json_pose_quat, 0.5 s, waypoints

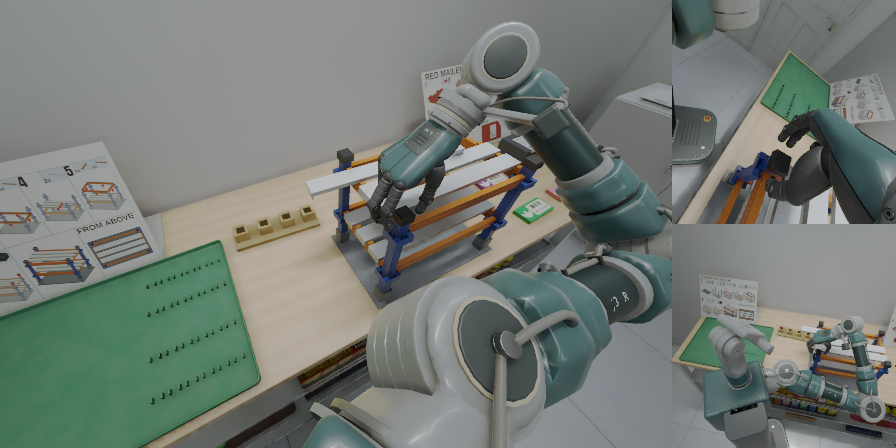R 170 -374 1141, -2 1 -100, 50 87 0, 51, tips 15 14 124, 23 80 125, 6 80 125, -10 41 64, -22 40 58. Base. Head -56 48. Camera 94 -71 1444, 38 -55 -74, -83 -56 0
{"arm": {"position": [0.170, -0.374, 1.141], "rotation": [0.012, -0.260, -0.966, -0.003], "gripper": 0.051, "thumb": [0.015, 0.014, 0.124], "index": [0.023, 0.080, 0.125], "middle": [0.006, 0.080, 0.125], "ring": [-0.010, 0.041, 0.064], "little": [-0.022, 0.040, 0.058]}, "base": [0.000, 0.000, 0.000], "head": [-0.973, 0.836]}

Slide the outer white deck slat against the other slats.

{"arm": {"position": [0.172, -0.385, 1.181], "rotation": [0.012, -0.295, -0.955, -0.004], "thumb": [0.015, 0.013, 0.124], "ring": [-0.010, 0.040, 0.066], "little": [-0.022, 0.040, 0.059]}, "head": [-0.972, 0.836]}
